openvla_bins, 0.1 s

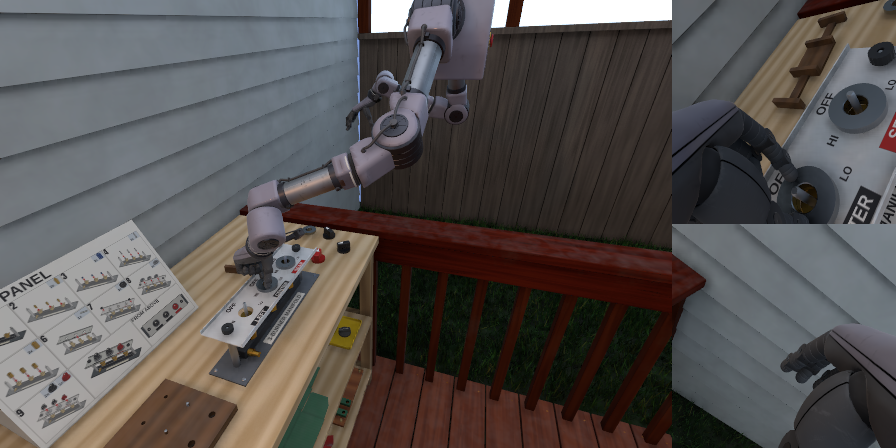R 111 -435 1577, 5 87 49, -93 -14 33, 96, tips 15 -12 123, 26 105 124, 5 106 125, -16 106 122, -40 102 103. L -186 141 889, 5 87 48, 63 35 -70, 15, tips 14 -25 125, 22 -67 126, 5 -43 74, -11 -40 66, -27 -38 59. Base. Camera 686, -4 -87 -49

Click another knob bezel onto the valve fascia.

128 128 128 128 128 128 255 128 128 128 128 128 128 128 128 128 128 128 128 128 128 128 128 128 128 128 128 128 51 128 127 128 128 128 128 128 128 128 128 128 128 128 128 128 128 128 128
